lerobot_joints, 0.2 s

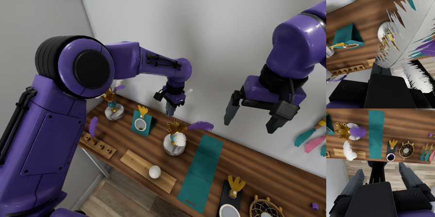R joints 150 39 60 110 100 108 -157, 401 -138 447, 0 0 -100, 0 -100 0, 94. L joints 133 -6 22 76 5 -78 8, 550 95 259, -10 9 -99, -67 -74 0, 5. Torso joints 824. Base. Camera 128 19 740, 66 17 -73, 24 -97 0
{"right_j1.pos": 150.0, "right_j2.pos": 39.2, "right_j3.pos": 59.8, "right_j4.pos": 109.7, "right_j5.pos": 100.2, "right_j6.pos": 108.1, "right_j7.pos": -156.9, "right_grip.pos": 100, "left_j1.pos": 133.0, "left_j2.pos": -5.7, "left_j3.pos": 22.3, "left_j4.pos": 76.2, "left_j5.pos": 5.2, "left_j6.pos": -78.0, "left_j7.pos": 8.0, "left_grip.pos": 6, "t1.pos": 824.3, "forward.pos": 0.0, "left.pos": 0.0, "turn_left.pos": 0.0}

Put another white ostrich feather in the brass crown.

{"right_j1.pos": 150.0, "right_j2.pos": 39.2, "right_j3.pos": 59.9, "right_j4.pos": 109.7, "right_j5.pos": 100.3, "right_j6.pos": 108.1, "right_j7.pos": -156.9, "right_grip.pos": 100, "left_j1.pos": 123.0, "left_j2.pos": -13.6, "left_j3.pos": 23.6, "left_j4.pos": 60.0, "left_j5.pos": 8.4, "left_j6.pos": -85.7, "left_j7.pos": 11.7, "left_grip.pos": 6, "t1.pos": 824.3, "forward.pos": 0.0, "left.pos": 0.0, "turn_left.pos": 0.0}
